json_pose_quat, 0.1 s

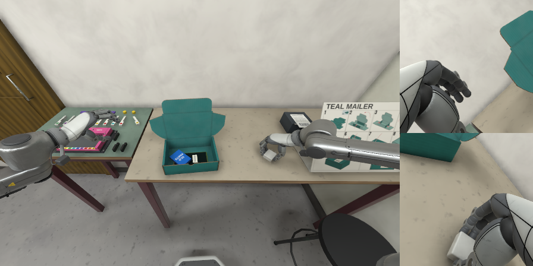R 547 -349 881, -2 2 -100, 74 67 0, 37, tips 14 22 134, 25 75 135, 6 75 135, -11 75 131. L 582 329 1043, 56 -32 -77, -66 38 -64, 59, tips 12 -13 134, 25 -89 135, 7 -89 135, -11 -89 132. Base. Camera 137 -4 1426, 73 -3 -69, -5 -100 0
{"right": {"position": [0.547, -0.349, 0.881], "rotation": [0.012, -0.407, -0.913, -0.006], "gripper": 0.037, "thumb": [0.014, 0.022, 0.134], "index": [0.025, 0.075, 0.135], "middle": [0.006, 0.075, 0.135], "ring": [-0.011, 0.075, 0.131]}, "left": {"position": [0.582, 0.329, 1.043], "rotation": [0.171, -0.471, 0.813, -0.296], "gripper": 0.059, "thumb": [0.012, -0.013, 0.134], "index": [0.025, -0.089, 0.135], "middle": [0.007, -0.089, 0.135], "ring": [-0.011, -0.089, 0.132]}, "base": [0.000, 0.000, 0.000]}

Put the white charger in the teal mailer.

{"right": {"position": [0.548, -0.346, 0.913], "gripper": 0.022, "thumb": [0.016, 0.046, 0.128], "index": [0.024, 0.062, 0.132], "middle": [0.006, 0.067, 0.132], "ring": [-0.011, 0.072, 0.131]}, "left": {"gripper": 0.060, "index": [0.025, -0.088, 0.135]}}
